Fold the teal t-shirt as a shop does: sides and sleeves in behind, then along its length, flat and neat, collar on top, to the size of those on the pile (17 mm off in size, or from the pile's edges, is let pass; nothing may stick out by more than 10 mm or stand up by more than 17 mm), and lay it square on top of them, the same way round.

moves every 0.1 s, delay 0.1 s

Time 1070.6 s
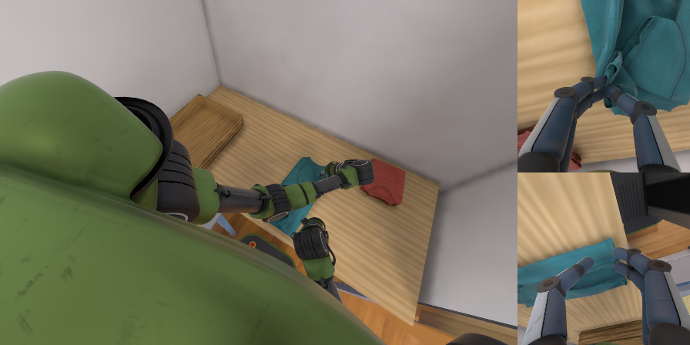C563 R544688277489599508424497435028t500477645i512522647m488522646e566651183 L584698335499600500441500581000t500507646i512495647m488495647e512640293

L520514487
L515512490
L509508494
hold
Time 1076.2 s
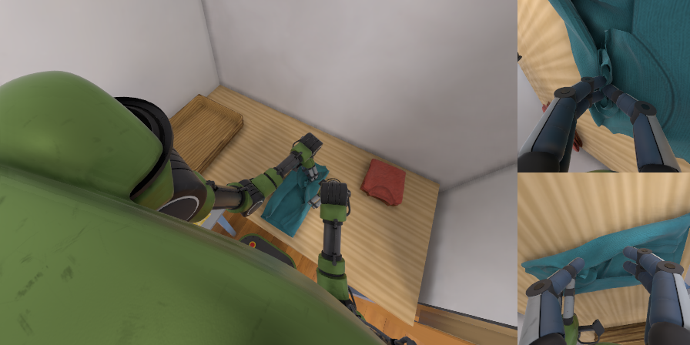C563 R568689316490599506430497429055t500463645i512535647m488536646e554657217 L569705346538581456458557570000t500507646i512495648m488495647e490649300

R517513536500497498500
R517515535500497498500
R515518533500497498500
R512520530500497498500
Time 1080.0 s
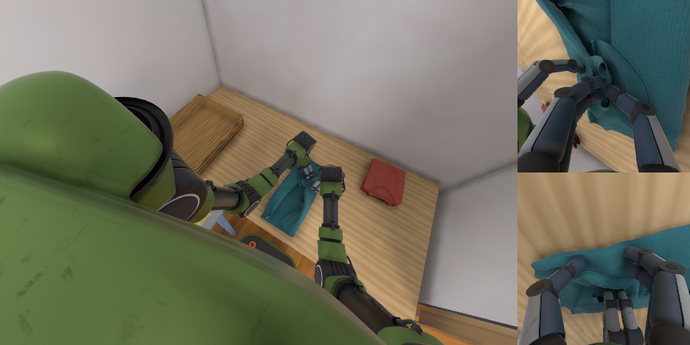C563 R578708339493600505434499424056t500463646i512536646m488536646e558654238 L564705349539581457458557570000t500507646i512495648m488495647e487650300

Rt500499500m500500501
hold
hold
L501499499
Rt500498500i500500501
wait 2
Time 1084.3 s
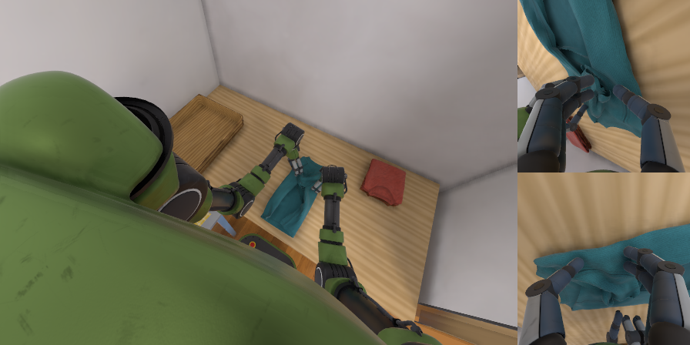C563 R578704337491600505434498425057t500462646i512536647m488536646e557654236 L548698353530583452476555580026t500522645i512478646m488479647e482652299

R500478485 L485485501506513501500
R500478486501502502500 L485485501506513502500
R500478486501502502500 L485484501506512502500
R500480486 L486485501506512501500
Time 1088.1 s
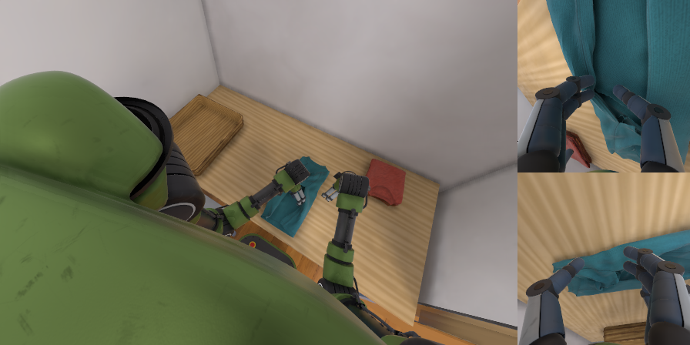C563 R584688322489599508431498428056t500463646i512536647m488536646e557657224 L548703315534588466452547574026t500522645i512478646m488479647e464657277

R505498495 L514510478
R504498496 L513505482
R503499497 L511502485
L507500490
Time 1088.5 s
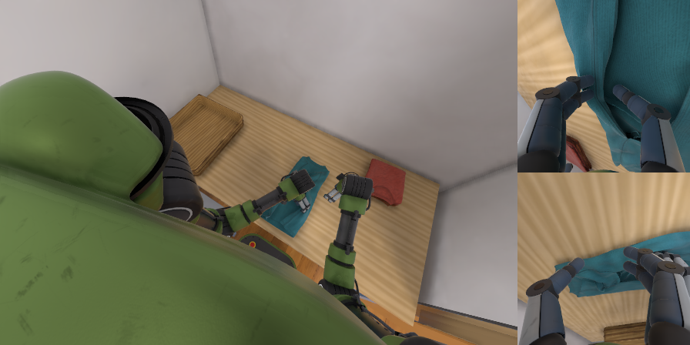C563 R586687321489599508431498428056t500463646i512536647m488536646e557657224 L552706309534588467451547573026t500522645i512478646m488479647e464657277

L504500494
L501499497
hold
hold
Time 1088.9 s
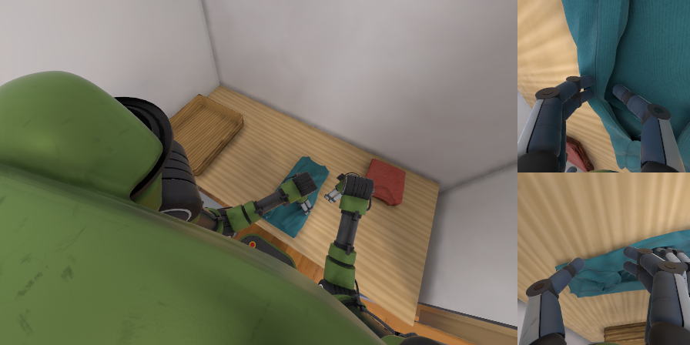C563 R586687320489599508431498428056t500463646i512536647m488536646e557657224 L553706307534588467451547573026t500522645i512478646m488479647e465657277

R500499499
hold
Lt500497500i500504500m500504500
L499501500500499500500t500496500m500505500
L499502501t500496500i500505500m500505500
L498502502t500496500i500505500m500505500
L498501502t500496500i500505500m500505500
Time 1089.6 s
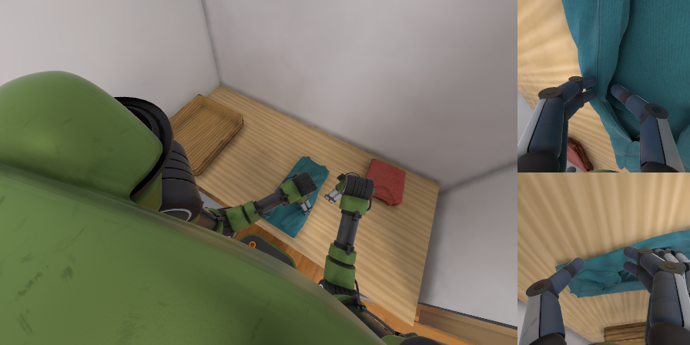C563 R586687320489599508431498428056t500463646i512536647m488536646e557657224 L553706308535588467450547573019t500519645i512482646m488483647e465657277

L497501502t500496500i500505500m500505500
L497501502t500496500i500505500m500505500
L497502503t500496500i500505500m500505500
L498502503t500496500i500505500m500505500
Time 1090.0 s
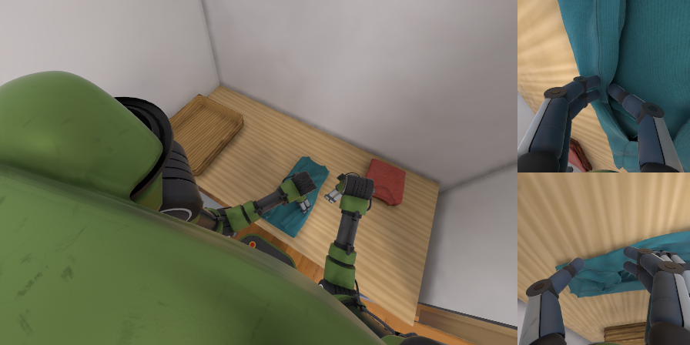C563 R586687320489599508431498428056t500463646i512536647m488536646e557657224 L553707309535588467450547573008t500513645i512488647m488489647e464657277

L498501502t500496500i500505500m500506500
L498501501t500496500i500505500m500506500
Lt500495500i500506499m500506499
L499500500t500495500i500506499m500506499
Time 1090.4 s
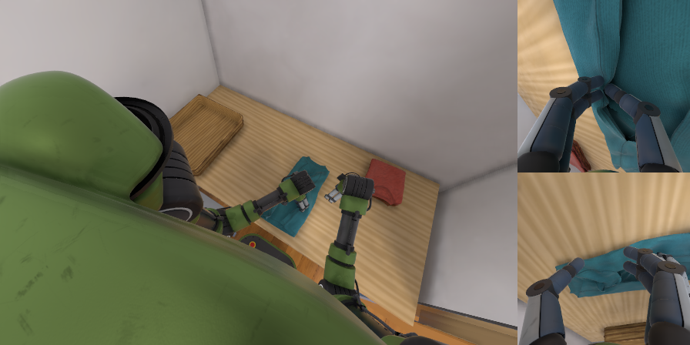C563 R586687320489599508431498428056t500463646i512536647m488536646e557657224 L552707309535588467450547573000t500510645i512492647m488494647e464657277

Lt500494500i500506499
Lt500497499i500503499m500503499
L499499500t500488494i500510495m500511495
L498498501t500480489i500517492m500518491
L497495502t500475485i500521489m500522488
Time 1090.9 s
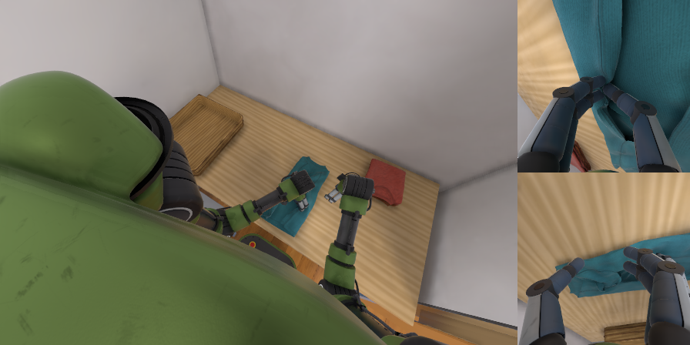C563 R586687320489599508431498428056t500463646i512536647m488536646e557657224 L552707310535588467450547573000t500507646i512494647m488495648e464657277

L495493503
L495491504m500521489
L494491505
L493493505
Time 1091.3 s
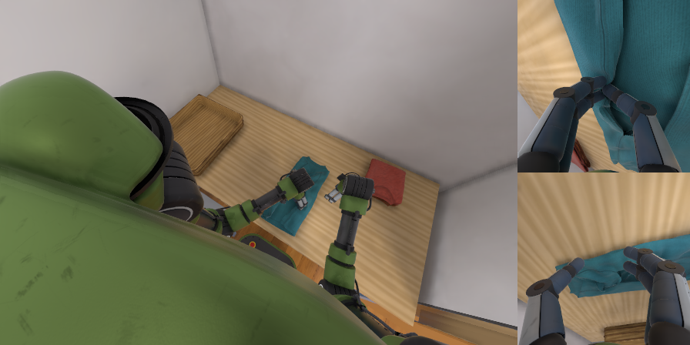C563 R586687320489599508431498428056t500463646i512536647m488536646e557657224 L550705311535588467450547573000t500506645i512495647m488496647e464657277

L492496505
L491499506
L491500506
L492500505
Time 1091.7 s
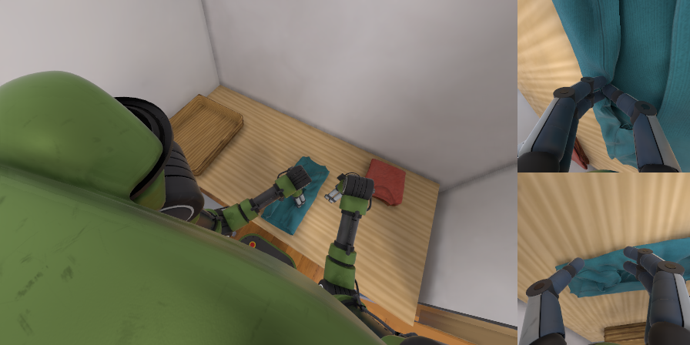C563 R586687320489599508431498428056t500463646i512536647m488536646e557657224 L547704314535588467450547573000t500506645i512495647m488496647e463657276

hold
L497499501
hold
hold
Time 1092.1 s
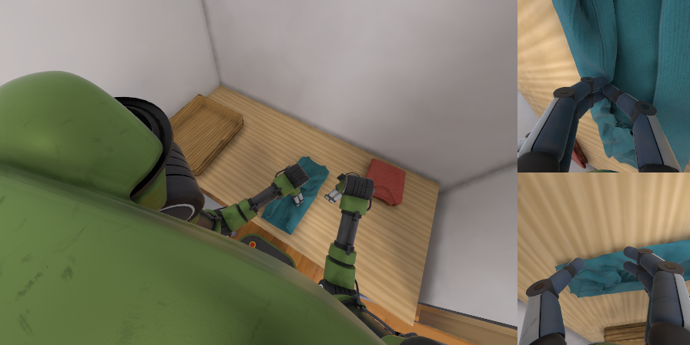C563 R586687320489599508431498428056t500463646i512536647m488536646e557657224 L546704314535588467450547573000t500506645i512495647m488496647e462657276

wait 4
L498501499
L497502498
L495503497501500499500
L494503496
L494504495
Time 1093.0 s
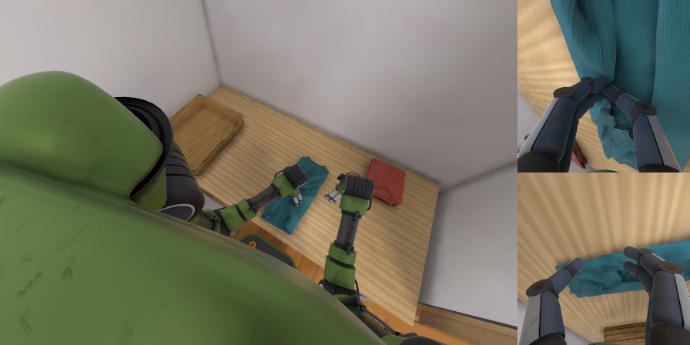C563 R586687320489599508431498428056t500463646i512536647m488536646e557657224 L545704314535588467450547573000t500506645i512495647m488496647e461657275

L494505494
L495505495
L496503496
hold
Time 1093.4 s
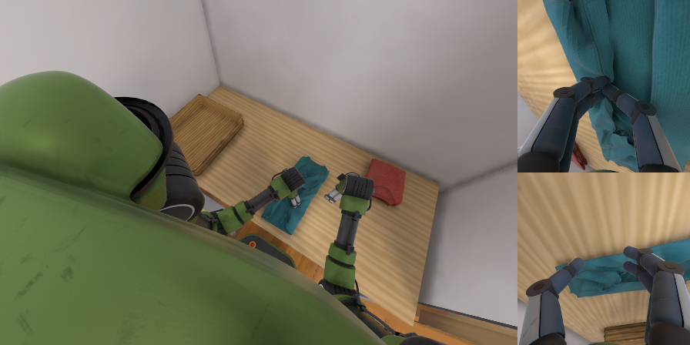C563 R586687320489599508431498428056t500463646i512536647m488536646e557657224 L544706313535588468451547573000t500506645i512495647m488496647e459657274

hold
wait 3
L500499499500500501500t500477486i500519490m500520489
L500498498t500485491i500512494m500512493
Lt500501497i500497498m500496498
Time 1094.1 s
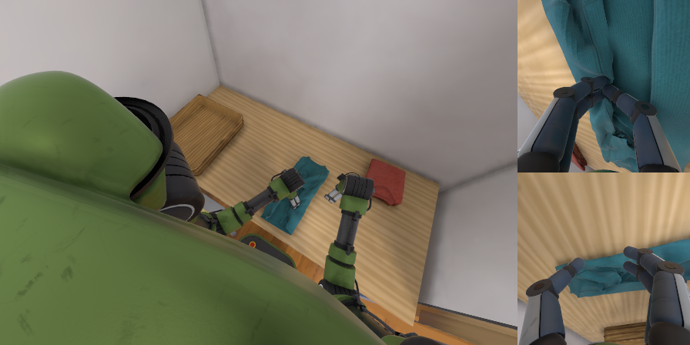C563 R586687320489599508431498428056t500463646i512536647m488536646e557657224 L543707312535588468451547573000t500506645i512495647m488496647e458657273

L500498498t500512500i500487500m500489499
L500498498t500514501i500485500m500484500
L501497498t500514502i500487501m500485501
Lt500505500i500494500m500492500
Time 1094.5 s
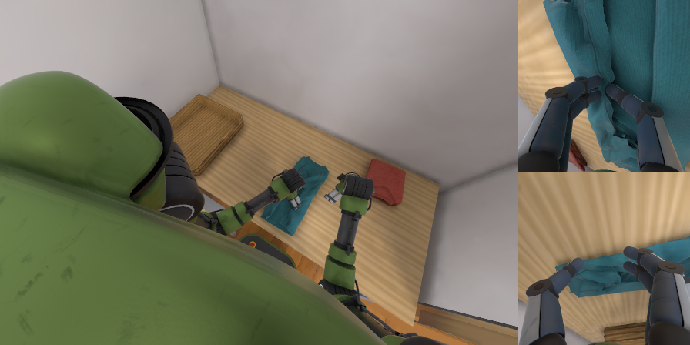C563 R586687320489599508431498428056t500463646i512536647m488536646e557657224 L543706312535588468450547573011t500515645i512486646m488488646e459657274

L500497499t500501500m500498500
L498497500
L495496503t500498500i500502500m500502500
L490493509500501500500t500495498i500504499m500504499
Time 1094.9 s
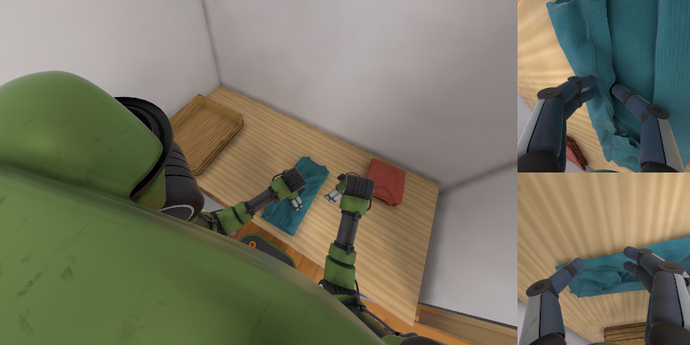C563 R586687320489599508431498428056t500463646i512536647m488536646e557657224 L543705312535588468450547573023t500521645i512480646m488480646e459657274

L484489515500503500500t500499500i500501500m500501500
L480486518501509500500t500501500i500499500m500499500
L477484518503515500500t500502501
L477483518504520500500
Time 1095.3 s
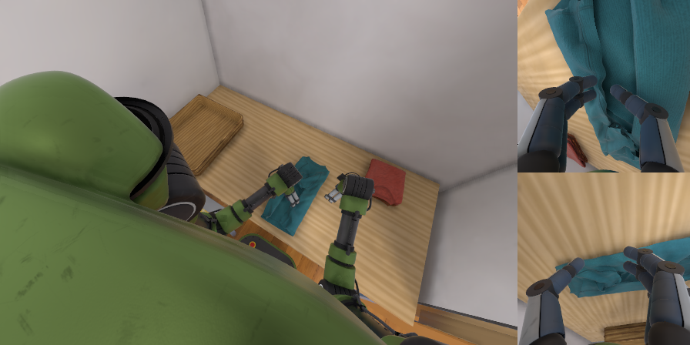C563 R586687320489599508431498428056t500463646i512536647m488536646e557657224 L539702316533588466453547575019t500519645i512482646m488482646e458657273

L477482517505521501500
L477482517505521501500
L477482517505521500500
L477483517504521500500
